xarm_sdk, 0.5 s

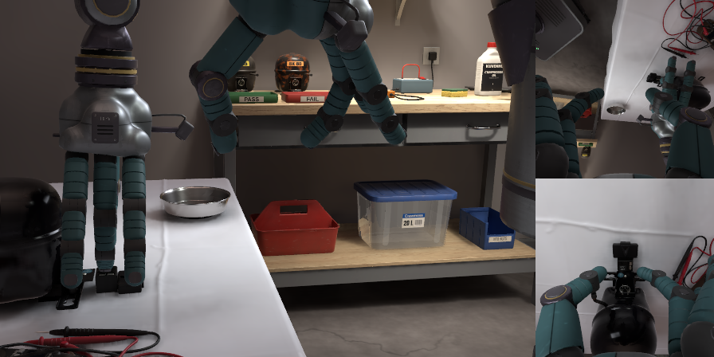R 701 -563 67, 5 -2 -100, 65 76 2, 64, tips 0 -53 231, 37 162 209, 0 39 233, -37 162 209. L 647 -304 254, -20 -36 -91, 87 -50 1, 89, tips 0 60 232, 37 -157 213, 0 -57 234, -37 -161 210. Camera 1230 107 359, -79 -57 -23, -58 81 1
right.set_servo_cartesian([701.4, -562.8, 66.8, 179.0, 3.2, 139.7])
right.set_gripper_position(268)
right.move_thumb(0.0, -53.1, 231.1)
right.move_index(36.8, 161.8, 208.5)
right.move_middle(0.0, 38.7, 232.9)
right.move_ring(-36.8, 161.8, 208.5)
left.set_servo_cartesian([647.2, -304.4, 253.7, 179.4, 24.3, 60.0])
left.set_gripper_position(374)
left.move_thumb(0.0, 60.0, 231.7)
left.move_index(36.8, -157.4, 212.6)
left.move_middle(0.0, -57.1, 234.2)
left.move_ring(-36.8, -160.5, 210.0)

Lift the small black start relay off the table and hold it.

right.set_servo_cartesian([703.0, -561.8, 63.6, 179.0, 3.0, 139.4])
right.set_gripper_position(288)
right.move_thumb(0.0, -49.9, 231.7)
right.move_index(36.9, 163.8, 206.3)
right.move_middle(0.0, 47.1, 234.7)
right.move_ring(-36.9, 163.8, 206.3)
left.set_servo_cartesian([647.1, -304.4, 253.6, 179.4, 24.3, 59.9])
left.set_gripper_position(382)
left.move_thumb(0.0, 61.4, 231.9)
left.move_index(36.9, -164.2, 206.0)
left.move_middle(0.0, -58.4, 234.3)
left.move_ring(-36.9, -165.5, 205.1)
